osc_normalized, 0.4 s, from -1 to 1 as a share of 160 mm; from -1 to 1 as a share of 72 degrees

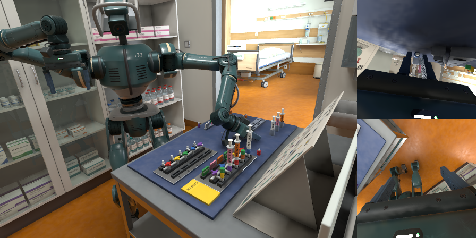R 361 -208 312, 0 0 -100, 0 -100 0, 110. L 452 504 30, -3 82 -57, -100 -3 0, 24. Base. Camera 1189 12 465, -91 19 -37, 23 97 -7

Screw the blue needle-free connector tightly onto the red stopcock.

[0.000, 0.000, 0.000, 0.000, 0.000, 0.000, -1.00, 0.004, -0.003, -0.020, -0.004, 0.004, -0.007, 0.62, 0.000, 0.000, 0.000]
